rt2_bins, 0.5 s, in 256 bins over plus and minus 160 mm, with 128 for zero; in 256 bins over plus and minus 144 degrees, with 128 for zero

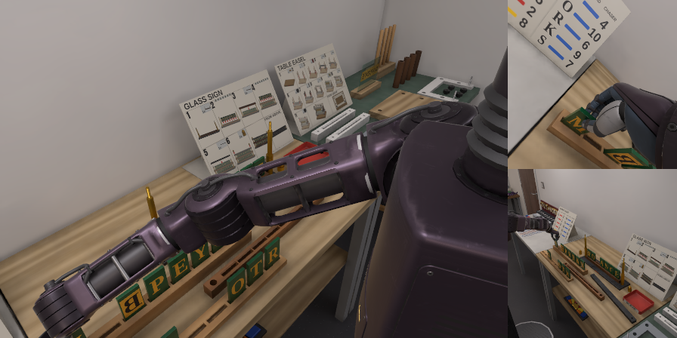R 605 78 104, 0 0 -100, 94 -35 0, 4, tips 13 29 104, 20 45 105, 5 45 105, -8 34 50, -17 33 45. Base. Camera 142 265 729, 32 -75 -58, -92 -38 -1

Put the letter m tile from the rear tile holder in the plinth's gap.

0 128 127 147 128 128 128 254 128 128 128 128 128 128 128 128 128 129 128 127 128 130 127 128 128 128
